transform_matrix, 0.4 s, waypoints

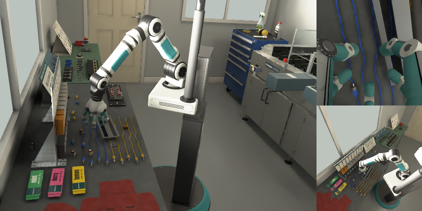R 397 426 84, 13 -10 -99, -81 56 -16, 62, tips 0 -39 146, 37 -12 146, 23 32 147, -23 32 146, -37 -12 146. Base. Camera -221 1751 883, 19 -89 -42, -97 -24 8
matrix: -0.572 -0.811 0.126 0.397 -0.820 0.564 -0.096 0.426 0.006 -0.159 -0.987 0.084; gripper: 0.062; thumb: 0.000 -0.039 0.146; index: 0.037 -0.012 0.146; middle: 0.023 0.032 0.147; ring: -0.023 0.032 0.146; little: -0.037 -0.012 0.146
base: 0.000 0.000 0.000

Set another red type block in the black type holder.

matrix: -0.456 -0.877 0.152 0.367 -0.890 0.450 -0.077 0.586 -0.001 -0.170 -0.985 0.061; gripper: 0.063; thumb: 0.000 -0.038 0.146; middle: 0.023 0.033 0.147
